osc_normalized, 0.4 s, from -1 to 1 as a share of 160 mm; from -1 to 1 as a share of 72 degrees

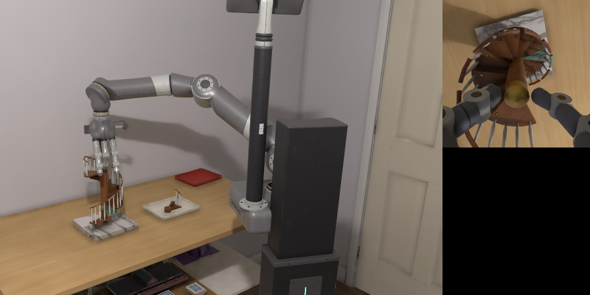R 437 600 273, 0 -1 -100, -99 -15 0, 35, tips 0 -30 176, 30 102 173, 0 28 178, -30 102 173. Base. Camera -1366 643 873, 92 -26 -29, -26 -96 4

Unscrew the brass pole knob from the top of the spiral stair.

[-0.002, 0.000, -0.001, 0.001, 0.000, -0.625, 0.49, 0.000, 0.000, 0.000, 0.000, 0.072, -0.056, 0.000, 0.000, 0.000, 0.000, 0.084, -0.065, 0.000, 0.000, 0.000]
